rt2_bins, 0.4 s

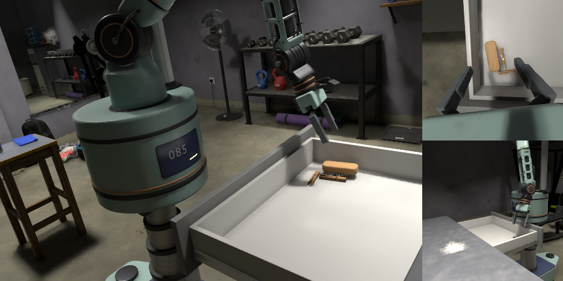R 420 313 130, 40 7 -91, 17 -99 0, 80. Camera 843 -545 509, -67 65 -36, 73 67 -16

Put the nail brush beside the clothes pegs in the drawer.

1 128 128 128 128 128 128 0
